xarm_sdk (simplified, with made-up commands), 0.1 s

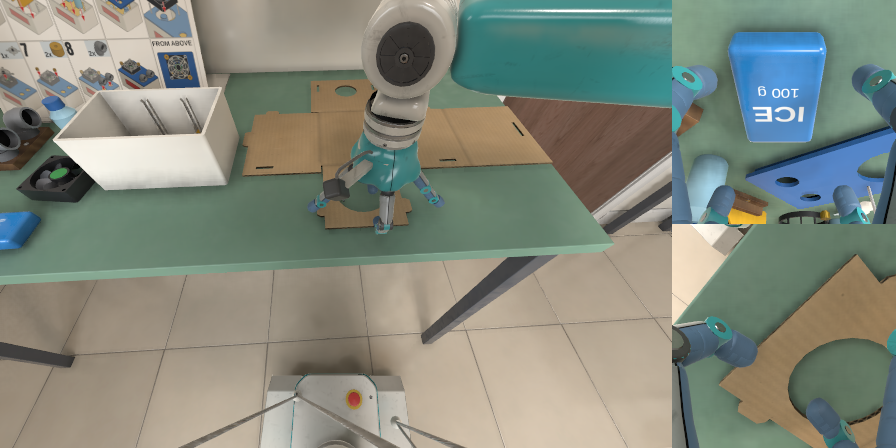R 390 -56 27, 1 1 -100, 100 5 1, 44, tips 0 -29 111, 90 0 114, 0 29 111, -92 0 112. L 426 634 56, 21 28 -94, -96 -12 -25, 104, tips 0 59 124, 58 0 124, 0 -58 124, -58 0 124. Base. Head 0 54. Camera 149 0 323, 58 0 -81, 0 -100 0
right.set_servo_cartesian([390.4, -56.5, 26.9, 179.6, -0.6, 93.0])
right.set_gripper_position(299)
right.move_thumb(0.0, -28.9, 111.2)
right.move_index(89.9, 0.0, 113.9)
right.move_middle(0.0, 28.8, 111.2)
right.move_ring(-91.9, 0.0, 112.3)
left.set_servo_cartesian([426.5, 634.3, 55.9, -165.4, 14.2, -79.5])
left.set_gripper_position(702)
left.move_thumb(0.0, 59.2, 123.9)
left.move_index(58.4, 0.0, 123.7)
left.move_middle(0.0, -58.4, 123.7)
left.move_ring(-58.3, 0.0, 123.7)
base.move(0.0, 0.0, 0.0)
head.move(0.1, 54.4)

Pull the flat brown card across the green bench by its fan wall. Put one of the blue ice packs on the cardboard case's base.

right.set_servo_cartesian([389.5, -56.4, 7.2, 179.6, -0.6, 93.0])
right.set_gripper_position(248)
right.move_thumb(0.0, -22.9, 111.2)
right.move_index(95.9, 0.0, 107.9)
right.move_middle(0.0, 20.8, 111.2)
right.move_ring(-95.8, 0.0, 108.4)
left.set_servo_cartesian([436.8, 646.1, 43.1, -165.3, 14.1, -79.6])
left.set_gripper_position(668)
left.move_thumb(0.0, 55.3, 123.8)
left.move_index(52.6, 0.0, 123.6)
left.move_middle(0.0, -52.6, 123.6)
left.move_ring(-52.6, 0.0, 123.7)
base.move(0.1, 0.0, 0.0)
